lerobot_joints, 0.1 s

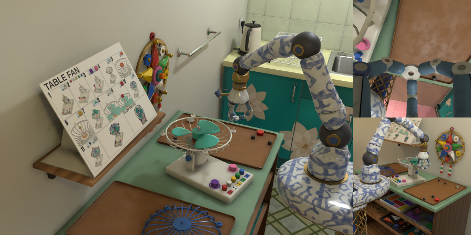R joints 1 22 -24 106 10 54 73, 466 -155 191, 0 -1 -100, -23 -97 1, 25, tips 0 -22 132, 17 10 132, -17 10 132. Torso joints 542. Base. Camera 95 1341 1007, 35 -81 -47, -91 -41 2
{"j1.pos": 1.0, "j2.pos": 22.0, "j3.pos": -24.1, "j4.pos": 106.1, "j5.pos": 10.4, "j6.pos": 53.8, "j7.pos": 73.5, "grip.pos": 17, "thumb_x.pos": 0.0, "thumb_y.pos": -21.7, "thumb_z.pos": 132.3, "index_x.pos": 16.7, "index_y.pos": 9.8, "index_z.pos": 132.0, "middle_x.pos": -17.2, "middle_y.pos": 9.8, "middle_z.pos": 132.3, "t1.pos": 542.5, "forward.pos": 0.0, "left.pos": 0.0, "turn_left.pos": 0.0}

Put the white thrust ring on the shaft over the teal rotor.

{"j1.pos": -4.8, "j2.pos": 20.9, "j3.pos": -23.2, "j4.pos": 100.8, "j5.pos": 9.1, "j6.pos": 60.1, "j7.pos": 81.5, "grip.pos": 7, "thumb_x.pos": 0.0, "thumb_y.pos": -20.7, "thumb_z.pos": 131.3, "index_x.pos": 13.9, "index_y.pos": 8.5, "index_z.pos": 130.9, "middle_x.pos": -14.2, "middle_y.pos": 8.8, "middle_z.pos": 130.3, "t1.pos": 542.5, "forward.pos": 0.0, "left.pos": 0.1, "turn_left.pos": 0.0}
